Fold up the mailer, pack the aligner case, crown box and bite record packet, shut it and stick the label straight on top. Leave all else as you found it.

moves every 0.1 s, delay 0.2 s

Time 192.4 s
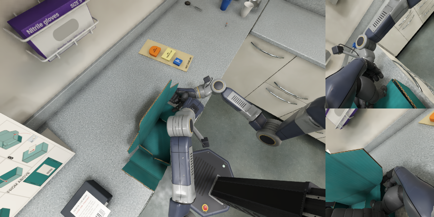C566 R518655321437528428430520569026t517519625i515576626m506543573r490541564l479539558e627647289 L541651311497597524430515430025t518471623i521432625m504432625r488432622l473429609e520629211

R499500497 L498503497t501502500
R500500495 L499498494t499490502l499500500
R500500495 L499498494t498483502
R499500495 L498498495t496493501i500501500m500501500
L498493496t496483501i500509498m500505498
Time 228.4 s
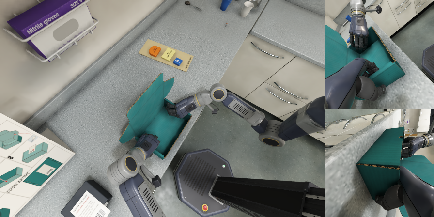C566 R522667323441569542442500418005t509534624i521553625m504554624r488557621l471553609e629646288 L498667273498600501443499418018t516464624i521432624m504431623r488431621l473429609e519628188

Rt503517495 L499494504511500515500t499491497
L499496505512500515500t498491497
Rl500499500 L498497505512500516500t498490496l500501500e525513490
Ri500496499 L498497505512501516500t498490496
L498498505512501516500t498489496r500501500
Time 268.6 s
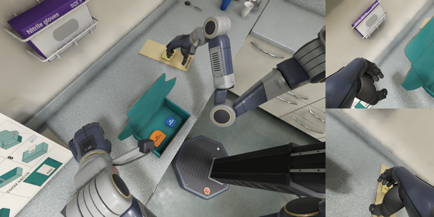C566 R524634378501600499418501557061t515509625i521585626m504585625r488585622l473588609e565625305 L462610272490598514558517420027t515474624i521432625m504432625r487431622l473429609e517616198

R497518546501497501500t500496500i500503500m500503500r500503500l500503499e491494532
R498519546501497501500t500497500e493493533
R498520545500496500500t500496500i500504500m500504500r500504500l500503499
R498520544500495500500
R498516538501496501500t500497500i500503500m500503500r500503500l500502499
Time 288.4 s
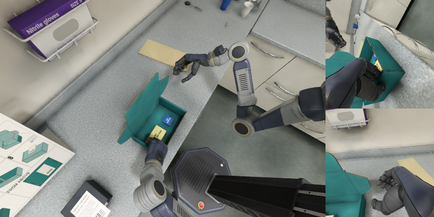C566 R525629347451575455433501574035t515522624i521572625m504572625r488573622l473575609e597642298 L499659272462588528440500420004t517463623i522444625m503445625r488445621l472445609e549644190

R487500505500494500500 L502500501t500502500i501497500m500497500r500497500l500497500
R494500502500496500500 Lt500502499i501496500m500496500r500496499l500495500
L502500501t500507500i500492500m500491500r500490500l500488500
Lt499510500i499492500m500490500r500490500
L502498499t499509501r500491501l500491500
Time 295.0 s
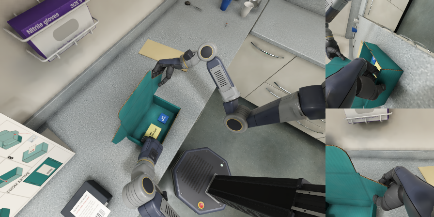C566 R503635342458575449423501564010t515533624i521558626m504559626r488559622l473561610e588637300 L494659274465588531434500425002t516462624i521443626m501446625r488448621l472448609e538640187

Rt500504500i500495500m500494500r500495500l500495500
Rt499504500r500496500 Lt499461478
Rt500507498i500493498m500498499r500494500l500495500
Rt503525489i499485494m500494496l500495500
Rt506539477i498477488m500490493r501494497
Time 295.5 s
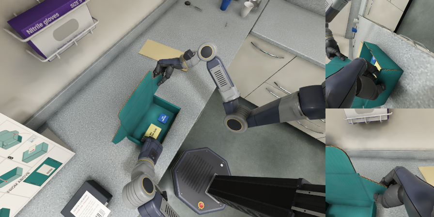C566 R503635342458575449423501564000t515537625i521551626m504552626r488551622l473553610e588637300 L494659274465588531434500425003t516462624i521443626m501446625r488448621l472448609e538640187

Rt507543472i496475486m501489493r501492496 Lt498461478m504514492
Rt506544473i495473486m501488494
Rt506542474i496472485r501494497
Rr502494497
Rt506543473
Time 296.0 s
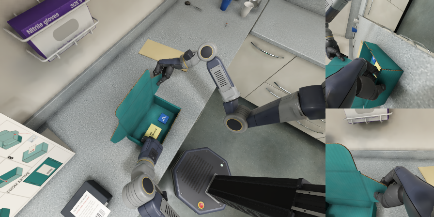C566 R503635342458575449423501564000t516539624i522551626m507550625r487549622l473549610e588637300 L494659274465588531434500425003t516462624i521443626m501446625r488448621l472448609e538640187

hold
R502500498500503501500 Lt497461478m504515492
R504500496500506502500
R508500494501511504500
R510501492502516505500 Lm500513493
R510502490503518506500
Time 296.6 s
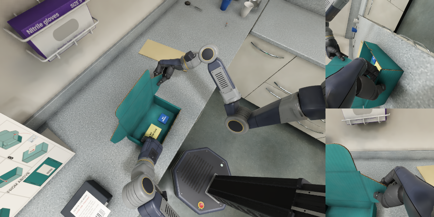C566 R504635341453574452428499569000t516539624i522551626m507550625r488549621l473549610e592640297 L494659274465588531434500425003t516462624i521443625m505446625r488448621l472448609e538640187

R510503490502518506500
R509504490501518506500 Lm502514492
R508504490501518506500
R507505490501517507500
R507506490500516507500t504534482i497479490m498491495r500496498 Lm497511494
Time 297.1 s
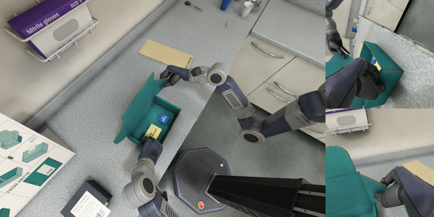C566 R508636338432569474455489589000t517539624i522550626m507550625r488549621l473549610e612646289 L494659273465588531434500425003t516462624i521443625m506446625r488448621l472448609e538640187

R507505490500510505500t501513496i499493498m499497499r500499499
R506505491499504502500t500499500i500501500m501501500r500501500l500501500
R505505492499501500500t500498500i500502500m501502500r500502500l500502500 Lm501514492
R506505492t500501500i500499500m501500500r501500500l500501500
R506505491t500500499i500501500m500501500r500501500l500502500
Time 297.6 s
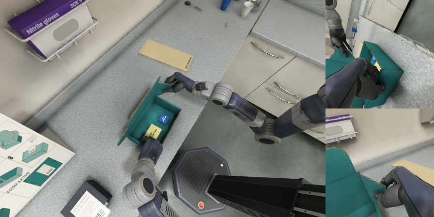C566 R511637334423562488474485595000t517537624i522552626m507551625r488550621l473549610e624646290 L494659273465589531434500424003t515462624i521444625m503446625r488448621l472448609e538640187

R506505490t500497500i500504500m501504500r500504500l500504500 Lm496511494
R504504489t499486500i500516498m500511499r500517501l499516500
R503503487t499496500i499508497m499507499r500508500l500510500
R502503487t499491500i499513495m498514499r500512500l500511500 Lm500513492
R501503487t499498500i498508497m498509499r500505500l500507500
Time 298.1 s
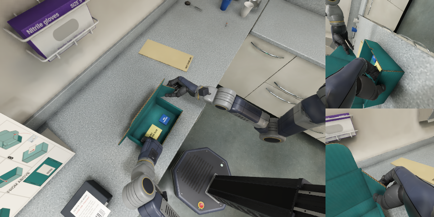C566 R514639329423562489474485595017t516530624i522564626m507560625r488560622l472559610e630646291 L494659273465588531435500424003t515463624i521444625m504446625r488447621l472448609e538640187

R499502487t499492500i498512497m497515499r500511500l500509500
R498501487i499507499m496511499l500509500
R495500487t500493500i500506500m496510499r500507500l500509499 Lt499460477m503514492
R492500487t500493500i500503501m497508499r499508500l500509499
R491499487i500499502m501500501
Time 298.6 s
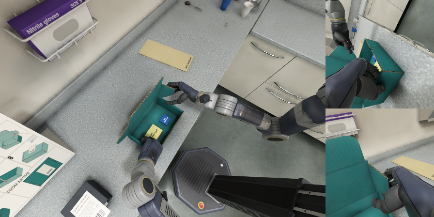C566 R514640323423563489474485595046t515521624i520584622m502580624r488573622l473574610e631646292 L494659273465589530434500425003t514463624i521444625m502446624r488447621l472448609e538640187

R491499487t500494500i501497502m503498502r500506500l500506500 L502499501
R491499487i501494502
R492499488i501491502
R494500491i501488501m500499500
Ri501488501
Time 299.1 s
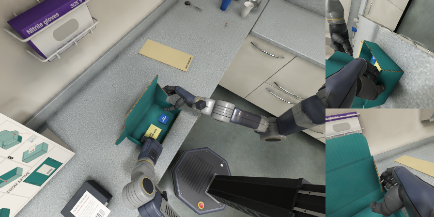C566 R510639318423563489474485596057t515514624i520590624m504581625r488581622l473582609e626646291 L494659273465588530435500424003t515463624i521444625m503447624r488449621l472448609e538640187

Ri501489500
R503500502t500498500i501493500m500501500r500502500l500502500
R515499517i501496500
R527496532t500497500i501500500m500503500r500503500l500503500
R528490535i501503500
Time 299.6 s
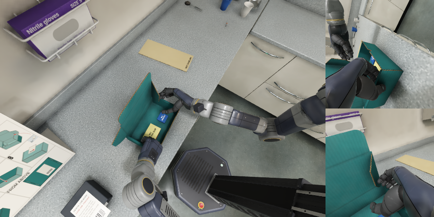C566 R509640318423563488474486595051t515513624i521578625m504581625r488582622l473584609e628646291 L494659273465588531435500424003t515463624i521444625m503447624r488449621l472448609e538640187

R523486530i500504500
R513490518i500505500
hold
hold
hold
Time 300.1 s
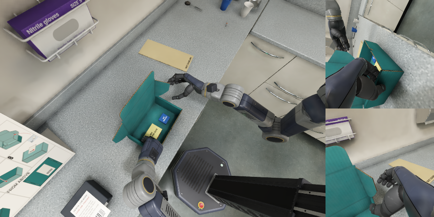C566 R520635333423563488473486595057t515511624i521582625m504583625r488584622l473586609e632646291 L494659274465588531434500425003t515463624i521444625m503446625r488448621l472448609e538640187

R499477504502495496500t500501500i499499500r500499500l500498500
R497455507504488491500t500503500i499497500m500497500r500497500l500497500
R493449502504485489500t501510500i500495500m500498500
R488453494504484489500t500503500i500497500m500497500r500497500l500497500e415482502
R483456487505484489500t500508500i500496500m500498500r500498500
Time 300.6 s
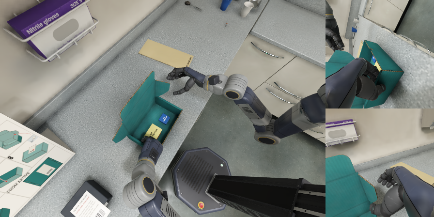C566 R519623334430569482462485591055t515512624i521581625m504582625r488582622l473584609e609645289 L494659274465588531434500425003t515463624i521444625m503446625r488448621l472448609e538640187

R480458483505485489500t501516497i500490499m500494499r500497500l500497500
R479458481505485489500t500501500i500499500m500499500
R479458481505485489500t500507499i500495500m500496500r500497500l500497500
R478459481504485490500t499491501i500503500m500499500
R477463481504485490500t500496500i500499500m500497500r500497500l500497500
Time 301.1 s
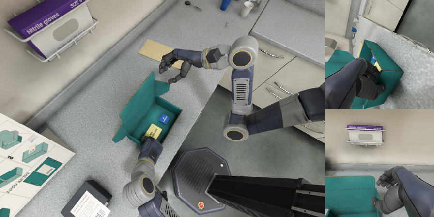C566 R509600325453584472435488575037t515524623i521574625m504578625r488579622l473580609e572627293 L494659274465588531434500425003t515463624i521444625m503446625r488448621l472448609e538640187

R470483481505485490500t500495501i500501500
R461504481505486490500t500500501i500498500m500497500r500496500l500497500
R459517481504486491500t501509499i500496500m500499500
R464521483503488492500t500503500i500497500m500498500r500496500l500497500
R479527490502493496500t500508499i500496500m500498500
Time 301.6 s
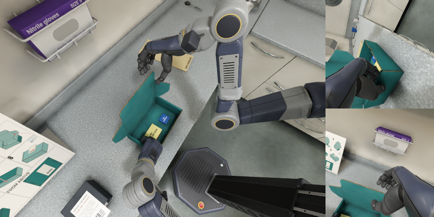C566 R490593313482594471414498550037t515521624i521572625m504574625r488574622l473576609e559611295 L494659274465588531434500425003t515463624i521444625m503446625r488448621l472448609e538640187

R494531496t501518495i500491498m500494499r500495500l500494500
R502525500t500505500i500494500m500494500r500493500l500493500
R503514501t500505501i500491500m500489500r500489500l500489500
R502506500t499495503i500499501m500490501r500494500l500495500
Rt499499501i500497500m500496500r500495500l500495500
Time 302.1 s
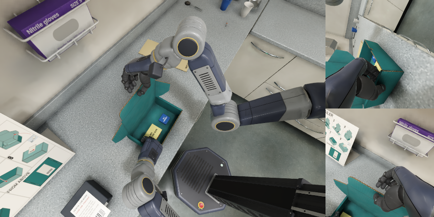C566 R485605311487595472410501545017t516534622i521564625m504568625r488567622l473569609e562615294 L494659274465588531434500425003t515463624i521444625m503446625r488448621l472448609e538640187

Rt500501500l500497500
Rt501515495i500491498m500498499r500495500l500495500
Rt500502500i500498500m500497500l500497500
Rt500502501i500498501m500496501r500494500l500495500
Rt499493502i500504501m500496501r500494500l500495500
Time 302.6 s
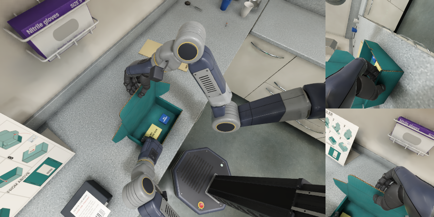C566 R485606311487595472411501545005t516539623i521557624m504561625r488559622l473560609e563616294 L494659274465588531434500425003t515463624i521444625m503446625r488448621l472448609e538640187

Rm500496501r500494499l500495500
Rm500494500l500496500
Rm500494499
Rt502519494i499491497m500496497r500501500l500501500
Rt500504500i500497500m500498500r500500501l500499500
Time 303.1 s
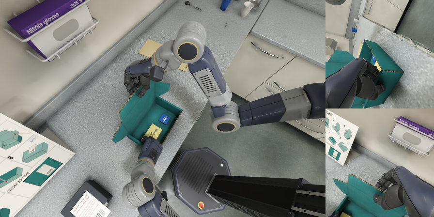C566 R485606311487595472411501545009t515533624i521560625m504554626r488551621l472554609e562616294 L494659274465588531434500425003t515463624i521444625m503446625r488448621l472448609e538640187

Rt500499501i500497501m500501501
Rt500500501i501503501m500499500r500499500l500499500
Rt503520492i500493497m501496497r500499499
Rt505538480i499482491m501489494r501494497l500499500
Rt506542474i498478489m501486492r501493497l500498500
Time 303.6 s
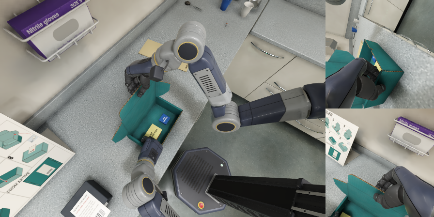C566 R485606311487595472411500545003t515537624i521557625m504552625r488551622l473553609e562616294 L494659274465588531434500425003t515463624i521444625m503446625r488448621l472448609e538640187

Rt506539476i498480490m501484492r501492496
hold
hold
Rm502486492
hold
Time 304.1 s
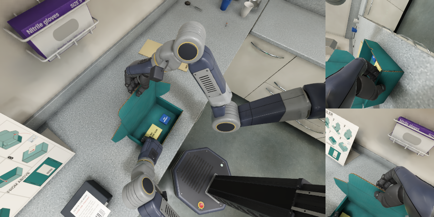C566 R485606311487595472410500545000t516541623i522553624m503552625r487550621l473551609e563616294 L494659273465588531434500425003t515463624i521444625m503446625r488448621l472448609e538640187

R503500499500501501500
R505500498502501503500
R509501495506500508500
R513502492509500513500
R515503491510500516500
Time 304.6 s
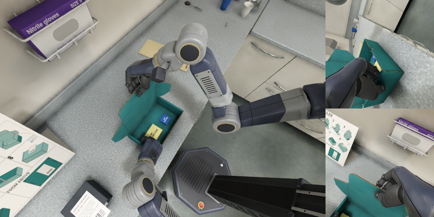C566 R486606310483595474411496545000t516541623i522553624m502551625r487550621l473551609e566620293 L494659273465588531434500425003t514463624i521444625m503446625r488448621l472448609e538640187

R515505491510500516500
R514507490510500516500
R514509490510500516500t504538476i497480489m504485491
R513511491510500515500
R512513492510500515500
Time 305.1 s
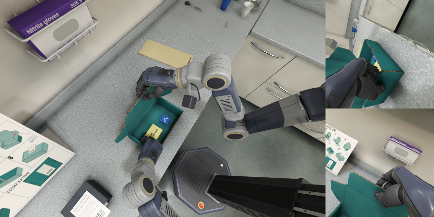C566 R492607307454588491417461541000t516542623i522555624m502551625r487550621l473551609e585636290 L494659274465588531434500425003t514463624i521444625m503446625r488448621l472448609e538640187

R511516493510500515500t503536478i498477488
R510519494510501514500l501498499
R509521495509501514500t505537476i498478489m502487493r501495498
R507524496509501514500
R505526498509501513500
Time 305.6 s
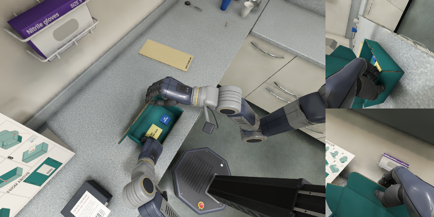C566 R498609303429570506435430530000t516544622i520556624m503552625r487550621l472551609e612645290 L494659274465588531434500425003t514463624i521444625m503446625r488447621l472448609e538640187

R503527499508501512500t504532481i498479490m500487493
R502527501506501509500t501515493i499490496m500493497r501497499l500498500 Lt500460478i498526485r500506497
R501527502504500505500t499498501i499499500m501499500r500499500l500499500
R500526503502500500500t499496501i499500500m502500500r500500499l500501500
R500523504500500496500i499497499m501497498r500498498l501499499
